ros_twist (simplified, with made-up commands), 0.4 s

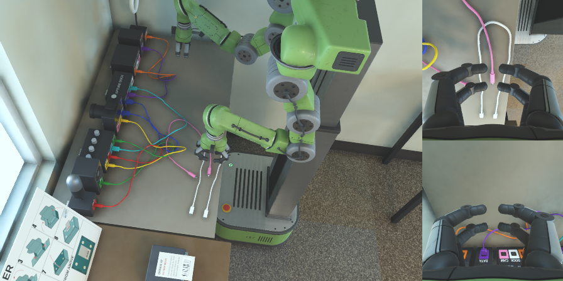R 443 -325 73, 0 0 -100, -1 100 0, 17, tips 18 -17 131, 18 17 130, -18 17 131, -18 -16 131. L 257 189 50, 0 0 -100, -100 4 0, 17, tips 18 17 131, 18 -16 131, -18 -17 131, -18 17 131. Base. Camera 269 995 1337, 0 -57 -82, -99 -11 8

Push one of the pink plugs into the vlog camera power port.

right_twist: {linear: {x: 0.000, y: 0.004, z: 0.002}, angular: {x: -0.01, y: 0.00, z: 0.00}}
right_gripper: {position: 0.018}
right_thumb: {thumb_x: 0.000, thumb_y: 0.000, thumb_z: 0.000}
right_index: {index_x: 0.000, index_y: 0.000, index_z: 0.000}
right_middle: {middle_x: 0.000, middle_y: 0.000, middle_z: 0.000}
right_ring: {ring_x: 0.000, ring_y: 0.000, ring_z: 0.000}
left_twist: {linear: {x: 0.000, y: 0.004, z: -0.001}, angular: {x: -0.01, y: 0.00, z: 0.00}}
left_gripper: {position: 0.017}
left_thumb: {thumb_x: 0.000, thumb_y: 0.000, thumb_z: 0.000}
left_index: {index_x: 0.000, index_y: 0.000, index_z: 0.000}
left_middle: {middle_x: 0.000, middle_y: 0.000, middle_z: 0.000}
left_ring: {ring_x: 0.000, ring_y: 0.000, ring_z: 0.000}
cmd_vel: {linear: {x: 0.000, y: 0.003}, angular: {z: 0.001}}
